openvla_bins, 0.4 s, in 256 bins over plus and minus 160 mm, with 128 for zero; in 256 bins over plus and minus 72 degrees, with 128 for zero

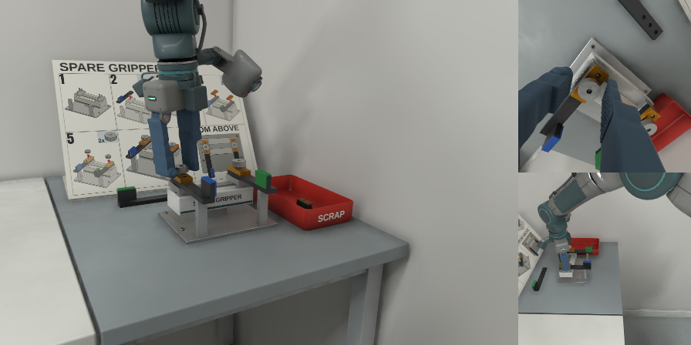R -123 -15 722, 4 93 36, 58 -31 75, 40. Base. Camera 280, 3 -96 -26

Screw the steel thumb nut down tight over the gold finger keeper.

115 127 130 131 46 105 113 128 128 128
